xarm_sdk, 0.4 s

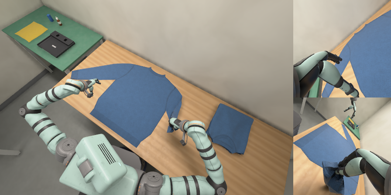R 413 -255 260, 0 -1 -100, 45 89 -1, 0, tips 14 33 106, 18 45 106, 3 40 105. L 478 293 277, 0 0 -100, -100 0 0, 81, tips 13 10 103, 18 -89 104, 3 -90 105. Base. Camera 185 -165 1048, 41 13 -90, 33 -94 1
right.set_servo_cartesian([413.0, -255.4, 260.0, -179.5, 0.1, 153.3])
right.set_gripper_position(0)
right.move_thumb(13.8, 33.3, 105.5)
right.move_index(18.1, 44.7, 106.3)
right.move_middle(3.0, 40.0, 105.2)
left.set_servo_cartesian([477.9, 293.3, 277.2, 179.9, 0.1, -89.9])
left.set_gripper_position(850)
left.move_thumb(12.7, 10.3, 103.3)
left.move_index(17.8, -89.0, 104.3)
left.move_middle(3.4, -89.5, 105.2)
base.move(0.0, 0.0, 0.0)

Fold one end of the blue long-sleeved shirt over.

right.set_servo_cartesian([424.5, -190.5, 273.8, -180.0, 0.2, 160.8])
right.move_thumb(18.8, 73.7, 79.9)
right.move_index(14.8, 16.2, 90.1)
right.move_middle(4.6, 27.9, 97.6)
left.set_servo_cartesian([477.5, 293.2, 276.6, 179.9, -0.1, -89.9])
